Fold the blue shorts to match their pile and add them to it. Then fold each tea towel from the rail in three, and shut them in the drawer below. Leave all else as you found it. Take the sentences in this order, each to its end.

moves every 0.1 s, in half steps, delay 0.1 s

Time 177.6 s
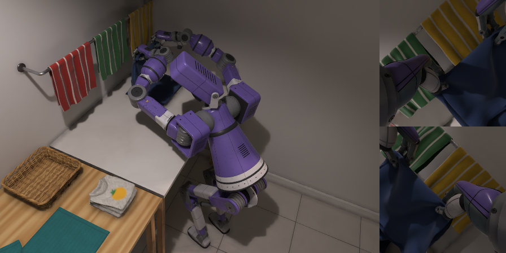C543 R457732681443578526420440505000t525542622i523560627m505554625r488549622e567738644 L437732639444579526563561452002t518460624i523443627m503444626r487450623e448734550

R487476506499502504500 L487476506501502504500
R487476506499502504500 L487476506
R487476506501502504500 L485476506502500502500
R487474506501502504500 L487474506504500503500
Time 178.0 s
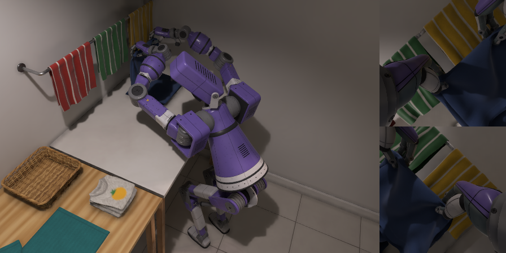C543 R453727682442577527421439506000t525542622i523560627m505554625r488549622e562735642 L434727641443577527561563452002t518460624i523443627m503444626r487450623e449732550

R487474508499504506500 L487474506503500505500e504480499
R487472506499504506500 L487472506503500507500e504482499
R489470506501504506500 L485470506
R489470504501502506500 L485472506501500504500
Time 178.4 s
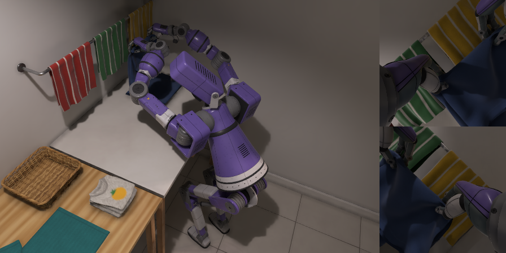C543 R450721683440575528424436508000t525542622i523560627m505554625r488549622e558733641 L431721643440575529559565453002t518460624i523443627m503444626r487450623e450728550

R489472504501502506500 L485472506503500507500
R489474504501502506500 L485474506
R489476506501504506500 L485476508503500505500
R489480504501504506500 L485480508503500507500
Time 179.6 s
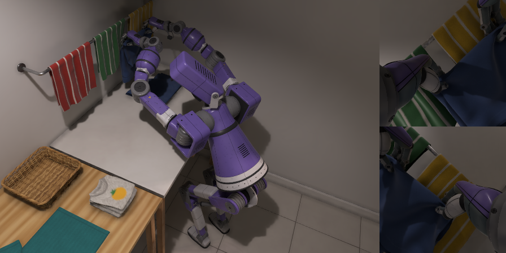C543 R443714687433568531432428511000t525543622i523560627m505554625r488549622e550731637 L420715647434568532553572456002t518460623i523443627m503444626r487450623e451728552

R498504502500500502500 L493508503
R498502500500500502500 L496504501
hold
hold
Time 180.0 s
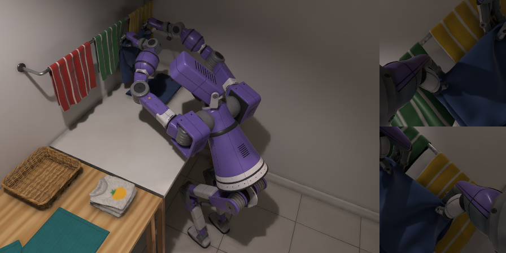C543 R442715687433567531433427512000t525543622i523560627m505554625r488549622e549732637 L419716648433567532553573456002t518460623i523443627m503444626r487450623e451729552

R502498500
hold
hold
hold
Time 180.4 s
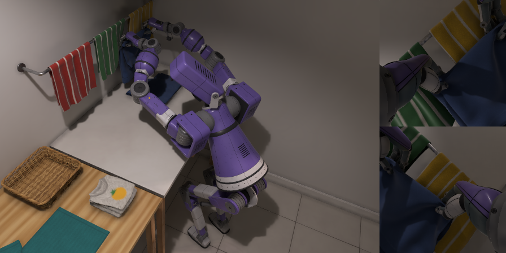C543 R442715687433567532433427512000t525543622i523560627m505554625r488549622e549732638 L419716648433567532553573456002t518460623i523443627m503444626r487450623e451729552

R502496498
hold
hold
R500500500
hold
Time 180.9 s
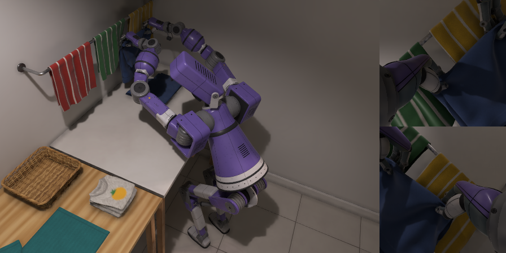C543 R443714687433567532433427512000t525543622i523560627m505554625r488549622e550732638 L419716648433567532553573456002t518460623i523443627m503444626r487450623e451729552

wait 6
R500502500 L502502498
R500506500e504496501 L502506498e498502502
R498510498 L500510498e496502497
R498512498498500498500 L501512496498500500500e495498493
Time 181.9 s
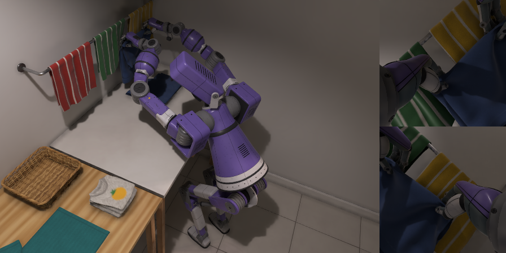C543 R442715687433567532433427512000t525543622i523560627m505554625r488549622e550732638 L419717648433567532553573456002t518460623i523443627m503444626r487450623e451730552

R499514496 L503514494e494504497
R501520496498500498500 L505518493498500498500e494506497
R500522498498500498500 L505518495
R502520498 L507516493498498498500
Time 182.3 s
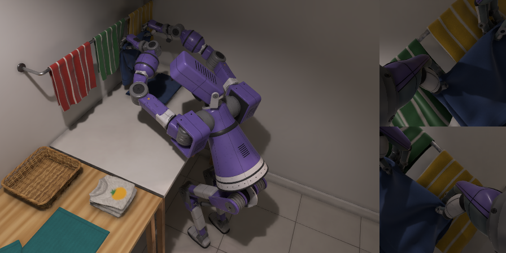C543 R442718686434568531432428513000t525543622i523560627m505554625r488549622e551732638 L419720647434568531553572455002t518460623i523443627m503444626r487450623e450730550

R503514496500500498500 L507514493498498498500
R505514497501500496500 L511512494498500498500
R507510495501498496500 L511508494498500498500
R509508495 L513508494498500498500
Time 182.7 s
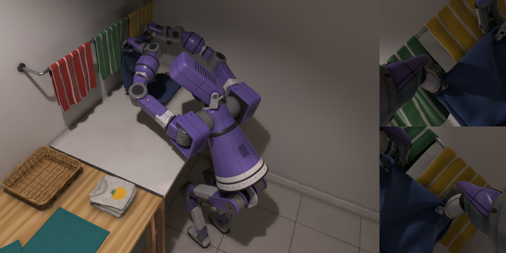C543 R443723686435570531430430513000t525543622i523560627m505554625r488549622e553734640 L421724646435570530555571455002t518460623i523443627m503444626r487450623e448732550

R513506496500498498500 L517508493498500498500
R515506494501498496500 L520506491498500498500
R515506492501498496500 L520504489
R518506491499498496500 L522506489498500498500
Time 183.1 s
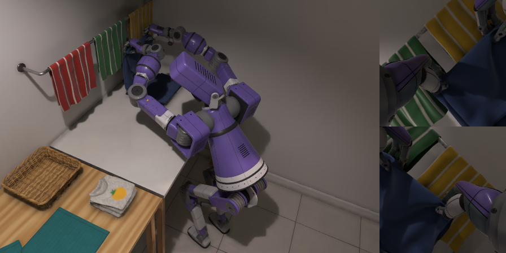C543 R445724685436571530429431512000t525543622i523560627m505554625r488549622e556735641 L424725644436571529556569454002t518460624i523443627m503444626r487450623e448732549

R518506491499496496500 L522506489499500496500
R520504491 L522504489
R520504491500498498500 L522504489498500498500
R520506491501498496500 L522506489498498498500
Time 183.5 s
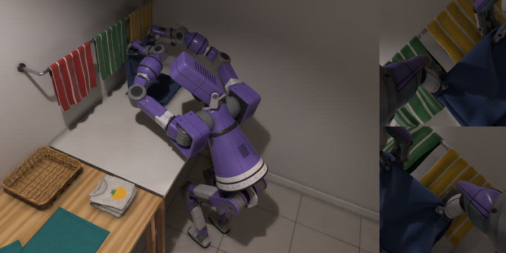C543 R449726683438573529427433510000t525542622i523560627m505554625r488549622e562736642 L430727642438573529557568454002t518460624i523443627m503444626r487450623e447733549

R518508491501498496500 L522506491498500498500
R517510493501498496500 L519506493498500498500
R515510492501498496500 L517508493499500496500
R515510492501496496500 L515510492
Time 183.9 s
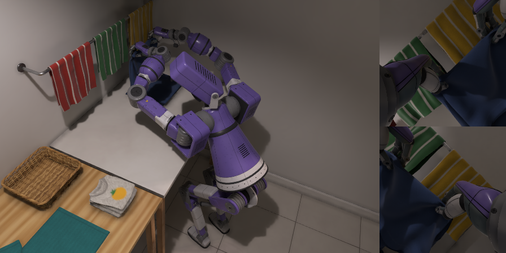C543 R453728681439574529425435509000t525542622i523560627m505554625r488549622e566736643 L434729640439574528559566453002t518460624i523443627m503444626r487450623e448734549

R515512492501496496500 L515510492498500498500
R515514494501498496500 L513512492499500496500e500498500
R515516494501498496500 L515514494499500496500e500500500
R513516492501496496500 L513516492498500498500e500504502
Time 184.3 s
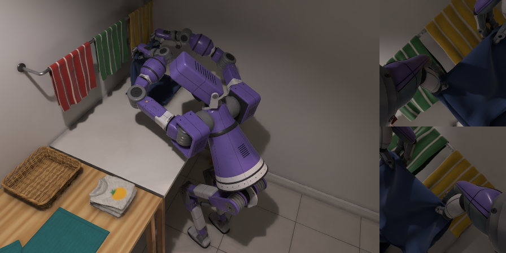C543 R456730680441576528422437507000t525542622i523560627m505554625r488549622e569737644 L437731638441576528560564453002t518460624i523443627m503444626r487450623e447734549

R513518494499496496500 L513516494496500497500e500508502
R511516494501496496500 L513512494499500496500e498502498
R511516494501498496500 L513514494499500496500
R511520494501498494500 L511518494
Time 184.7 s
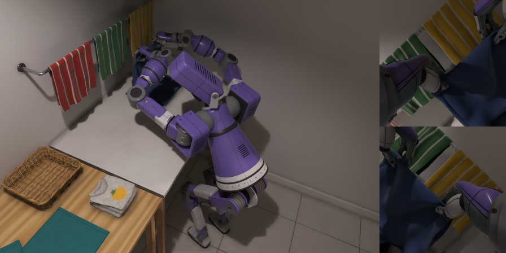C543 R459734678442577527421439505000t525542622i523560627m505554625r488549622e571738645 L440734637443577527562562452002t518460624i523443627m503444626r487450623e447735549

R511518496 L511518496498500498500
R509518495501498496500 L509518497499500496500
R509518495 L509518497
R509518497498498498500 L509518495498500498500
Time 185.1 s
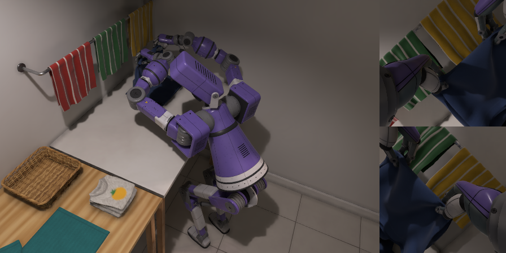C543 R461738677445579527419442503000t525542622i523560627m505554625r488549622e575740645 L442739636445579526563560451002t518461624i523443627m503444626r487450622e447737549

R509520497498496498500 L509520495
R507520497 L507520497
R507518497500498498500 L507518497498500498500
R507518497501498496500 L505518497
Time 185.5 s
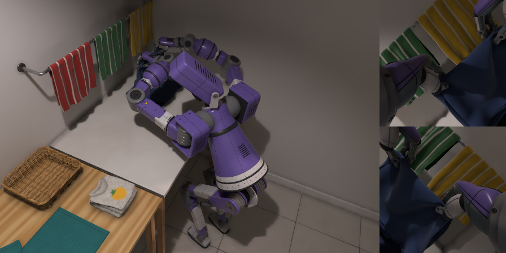C543 R463743676445580525418443502000t525542622i523560627m505554625r488549622e576742645 L444743635445580525564559451002t518461624i523443627m503444626r487450622e446740549

R505516497 L504516499
R502514498 L502514498
R502510498 L502510498
R502506498500500498500 L502506498500500498500
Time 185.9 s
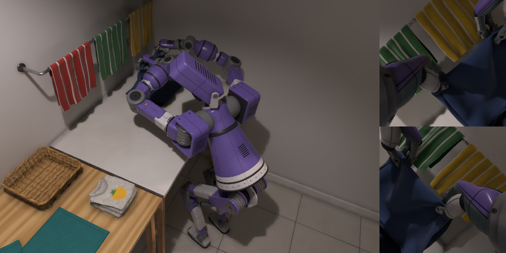C543 R464746676447581525417444502000t525542622i523560627m505554625r488549622e577744646 L444746635446580525564558450002t518461624i523443627m503444626r487450622e446742549

hold
R500500500
L500500500
hold
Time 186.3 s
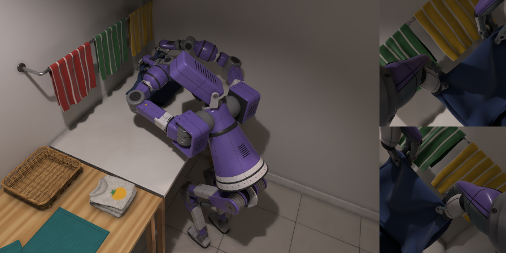C543 R464747676447581525416445501000t525542622i523560627m505554625r488549622e577744646 L445747635447581525565558450002t518461624i523443627m503444626r487450622e446742549

hold
hold
hold
R498500500
hold
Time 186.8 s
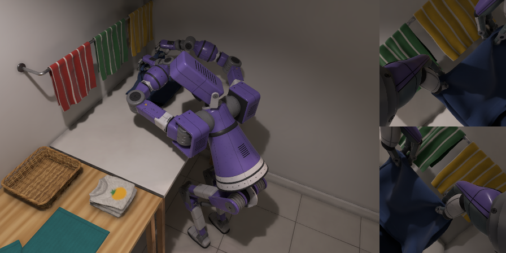C543 R464747676447581525416445501000t525542622i523560627m505554625r488549622e577744646 L445747635447581525565558450002t518461624i523443627m503444626r487450622e446742549

hold
hold
hold
hold
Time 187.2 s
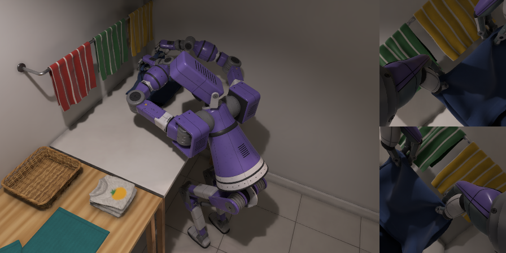C543 R464747676447581525416445501000t525542622i523560627m505554625r488549622e577744646 L445747635447581525565558450002t518461624i523443627m503444626r487450622e446742549

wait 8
R504502499 L502502498
R507504497 L507504497
R509504497 L509506497
R511506496 L511506496
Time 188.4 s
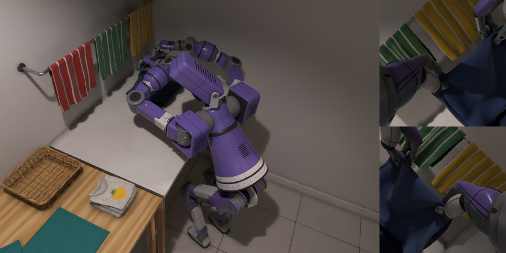C543 R465748675447581525416445501000t525542622i523560627m505554625r488549622e579744646 L446748634447581525565558450002t518461624i523443627m503444626r487450622e446742549

R515510494 L515508494498498498500
R519512493498498498500 L519512493
R521512493e524498500 L519514493e502500502
R520512491 L520514491
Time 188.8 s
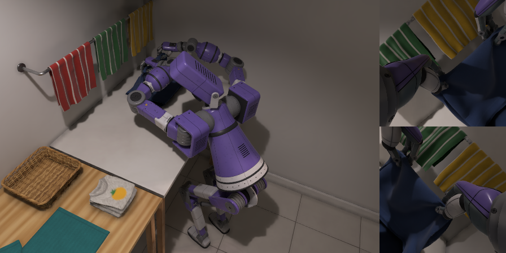C543 R468750674448582524416446501000t525542622i523560627m505554625r488549622e581745646 L449750633447582524565557450002t518461624i523443627m503444626r487450622e447743550

R520514491 L520514491498500498500
R520516491498500498500 L520514491
R519518493 L517516493498500498500
R519516493 L519516493
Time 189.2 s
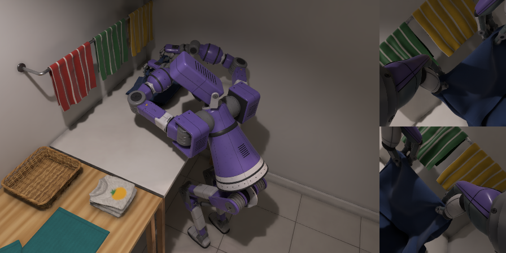C543 R472753672448582524416447502000t525542622i523560627m505554625r488549622e587745645 L453753631448582524566556450002t518461624i523443627m503444626r487450622e447744550

R520516491 L518516491498500498500
R520516491500500498500 L518516491
R517516493498500498500 L517518493
R515518492498500498500 L517518493500500498500
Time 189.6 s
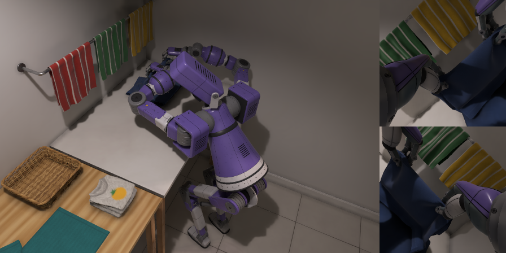C543 R476756671449583524415447502000t525542622i523560627m505554625r488549622e591747645 L457756629449583523567555450002t518461624i523443627m503444626r487450622e447746551

R517520493 L519520493
R517518493 L518518491498500498500
R518518491498500498500 L517520493e502502502
R517520493 L515520492e500498500
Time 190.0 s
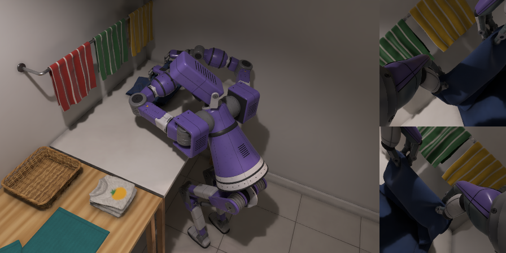C543 R480761669450583523415448502000t525542622i523560627m505554625r488549622e596748644 L461761628451584523567554449002t518461624i523443627m503444626r487450622e448749552

R515522492 L517520493e502492502
R515520492 L517520493498500498500e500484500
R515520492500500498500 L517520493e500480500
R517520493 L515520492e504478503
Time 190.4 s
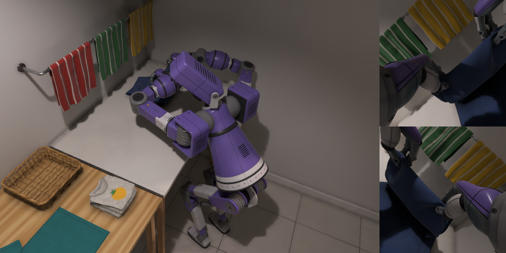C543 R484765667451584523414449503000t525542622i523560627m505554625r488549622e600749643 L465765626451584523568553449002t518461624i523443627m503444626r487450622e448746552

R517522493498498498500 L515520492m502512494e505484505
R515520492 L515518492498500498500e505488505
R513520492 L515520492e505486505
R515520492 L515520494t502466482e505484505
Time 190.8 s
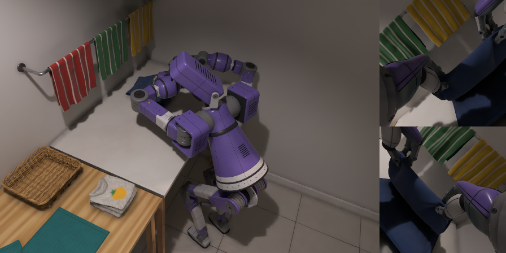C543 R487770665451585522414450502000t525542622i523560627m505554625r488549622e604751642 L468770624452585522568552449002t518461624i523443627m505444626r487450622e449743553

R515520492498500498500 L517520495500500498500e505486505
R515520492 L517520493e505488505
R515520492 L515520492498500498500e509490507
R515522492500500498500 L513522492e507496507
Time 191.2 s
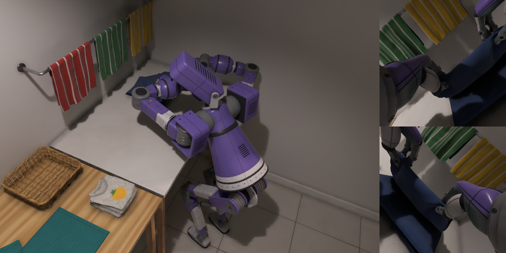C543 R490774664452585522413450503000t525542622i523560627m505554625r488549622e607752641 L471774623453585522569551449002t518461624i523443627m505444626r487450622e451740554

R515520494 L513520494e507496507
R513522494498500498500 L515520494e507494507
R513520494 L515520492498500498500e509492507
R515522494 L515522492e507496507
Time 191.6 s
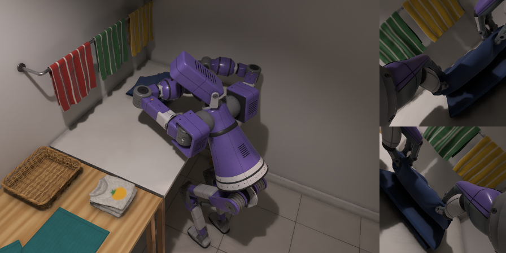C543 R493779663453586521413452503000t525542622i523560627m505554625r488549622e610752640 L474779621453586521569550448002t518461624i523443627m505444626r487450622e452739556

R515520494 L513522494e507496507
R511520494500500498500 L513518496500500498500e507498507
R509516495 L511516496e503500505
R509514495498500498500 L509514495e503502505
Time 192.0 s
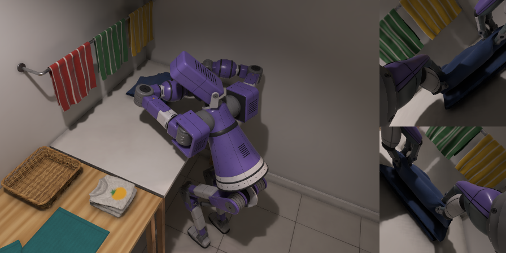C543 R496783662454586522412452503000t525542622i523560627m505554625r488549622e612753639 L477782620454586521570550448002t518461624i523443627m505444626r487450622e454739557

R507510495 L507510497e505498505
R505508497 L504506499
L502502498
hold
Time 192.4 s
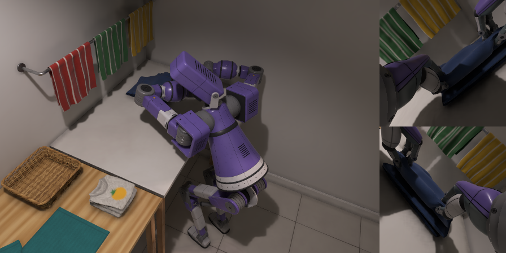C543 R497784661454586521412453503000t525542622i523560627m505554625r488549622e614753638 L478784620454586521570550448002t518461624i523443627m505444626r487450622e455739558

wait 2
R502504500 L502504500
R502508498 L504508501e507492505
R502510498 L504510501e507488505
R502510498 L502510498t502466483e506484503
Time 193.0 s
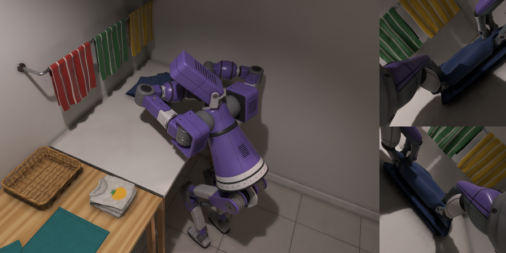C543 R497785661454587521412453503000t525542622i523560627m505554625r488549622e614753638 L478785620454586521570550448002t518461624i523443627m505444626r487450622e455738559

Rt494522490i497479491m500494497r500502500 Lt501474489i497519492m500509496r500499499
Rt491506498i498489496m499500499r500506500 Lt499490496i498508496m499503498r500495499
Rt490495501i499497498m499504500r500508500 L500502500t497502500i498500498m499499499r500492500
Rt490494502i500498499m500504501r500507500 Lt497503500i498499498m499499499r501493500
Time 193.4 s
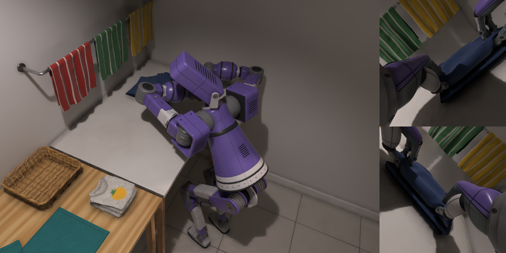C543 R498786660454586521412453503001t524541623i521560627m504554625r488551622e614754638 L478786619454586521570550448003t518461624i523443627m505443626r487448622e456736559

Rt491496501i500498499m500503501 Lt497502500i498500499
Rt494496500i500501499m500504501r500504500 Lt498503500i499499500m500497500r500497499
Rt496496499i501502499m500504500r500504500 Lt498504500i499497500m500495500r500497500
Rt498496499i501503499m500502500
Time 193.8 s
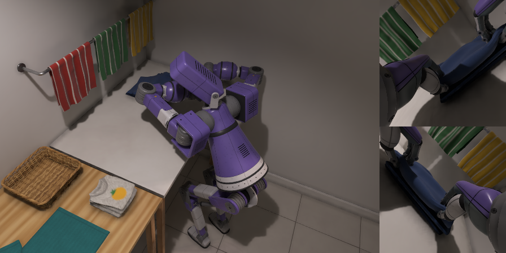C543 R498787661454587521412453503011t513533625i521559626m504559626r488558622e614754638 L479787619454586521570550448010t515466624i521441625m504441625r488441622e456736559

Rt500498500i500502500r500502500 Lt499502500m500499500
Rt502498500i500503501m500502500r500503500 Lt501503500i501497500m500498500r500497500
Rt503499500i500504501m500504500r500504500 Lt501502500m500497500r500496500
hold
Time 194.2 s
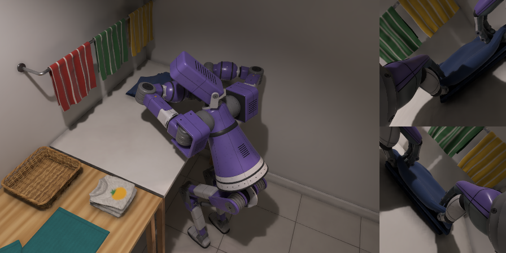C543 R498787661454587521412453503019t514529624i521563626m504563626r488564622e614754638 L478787619454586521570550448020t515471625i521436625m504436625r488436622e456736559

hold
Rt501498500i500502500m500502500r500502500 Lt500502500i500497500m500498500r500497500
Rt500497500i500503500m500503500r500504500 Lt500503500i500496500m500497500r500496500
Rt500497500
hold
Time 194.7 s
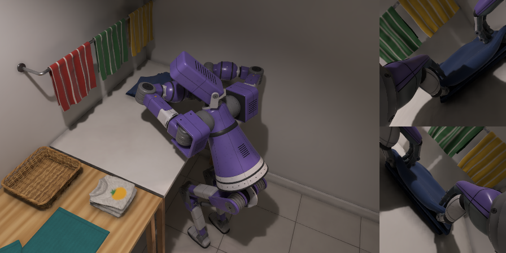C543 R498786661454587521412453503024t515527624i521567626m504567626r488567622e614754638 L478787619454586521570550448024t515473625i521433625m504433625r488432622e456736559

Rt500498500i499502500m500502500r500501500 Lt500502500i500498500m500498500r500498500
Rt500496500i499504500m500504500r500503500 Lt500504500i500496500m500496500r500497500
hold
hold
hold
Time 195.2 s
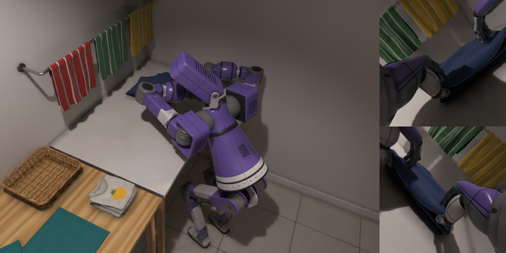C543 R498786661454587521412453503034t515522624i521571626m504572626r488572622e614754638 L478787619454586521570550448034t515478625i521428625m504428625r488428622e456736559

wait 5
R500498500 L500498500498500498500
R504490499501500496500 L504490499499500496500
R509482497499500494500 L507482497497500495500e501476496
R511476496497500493500 L509476495497500493500e503468496
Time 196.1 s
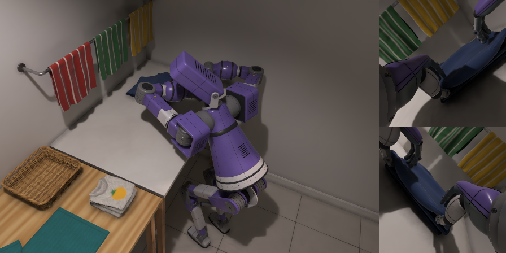C543 R499785660456588521411455504035t515522624i521572626m504572626r488572622e614753638 L479785619456588520571547447035t514478625i521428625m504428625r488428622e456735559

R509476495497500493500 L511474496497500493500e505468495
R509478495497500493500 L511476496497500493500e505470495
R509476495497500493500 L509478495497500493500e501470492
R511478496495500493500 L509478495497500493500e503472492
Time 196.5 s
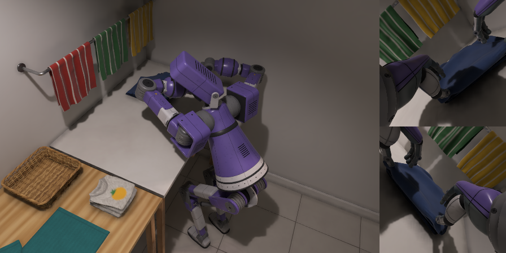C543 R501780659461590519409459505035t515522624i521572626m504572626r488572622e615751638 L482780618461590518573542446035t514478625i521428625m504428625r488428622e457728558

R509474495497500493500 L509474495497500493500e505470493
R509478495497500491500 L511478496495500493500e505472493
R507476495497500493500t500498500i500501499m500501499r500502500 L509476497497500493500t501502500i500499500m500499500r500498500e504470490
R502474498495500491500 L502472498497500491500
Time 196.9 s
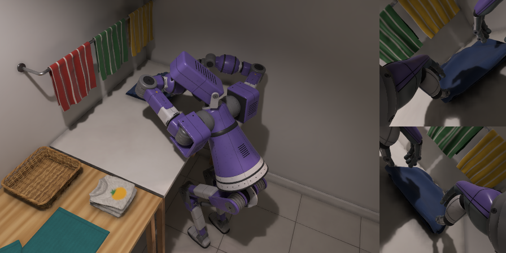C543 R503775658465592517407464506035t515522624i521572625m504572625r488572622e615749638 L484775617465592516575538445035t515478625i521428625m504428625r488428622e458722556

R496470501495500491500i500502500m500502500 L496470501496500489500t500502500i500498500m500498500r500498500
R491468503496500489500t500498500i500502500m500502500r500502500 L491470503494500489500t500502500i500498500m500498500r500498500
R491470503496500489500t500497500i500503500m500503500r500503500 L491468505496500489500t500502500i500498500m500497500r500498500
R493470505496500489500 L493468505496500489500t500503500i500498500r500498500
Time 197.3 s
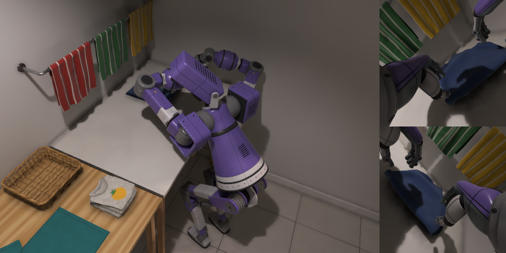C543 R502769658471595514405470507040t514519624i521574625m504574625r488575622e611747639 L483769617472595513577530444040t515481625i521426625m503426625r488425622e456720553

R491468505496500489500t501497500i500503500m500503500r500502500 L491468505496500489500i500498500m501498500r500498500
R491468503496500489500r500502500 L491470503495500491500t500503500i500497500m501498500r500497500
R491468503495500491500t500498500i500503500m500503500r500503500 L491470503495500491500m500498500
R493468505495500491500t500498500 L491468505496500489500t500503500i500497500m500497500r500497500
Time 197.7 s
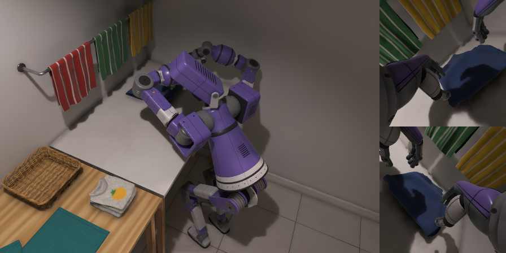C543 R501762659479597510403479507047t515516624i521578625m504578625r487578622e603743642 L481762618480597509579522443046t515484625i521422625m504423625r487422622e454718550

R493470505495500491500t500498500e471476506 L491470505496500489500t500502500e498486488
R496482501497500493500 L496484501m500499500
R498494500 L500494500
hold
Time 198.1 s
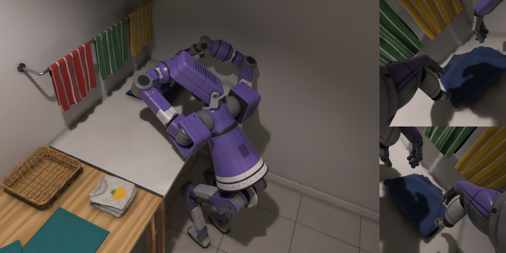C543 R500758659484598507402483508050t515514624i521579625m504579625r487579622e600740643 L481758618484599507580517443050t515486625i521421625m504421625r487420622e454716548

hold
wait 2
L493500503t500499500i500501500r500501500
L485500506500498498500t500498500i500502500m500502500r500502500
L474500508499496496500t500495500m500501500
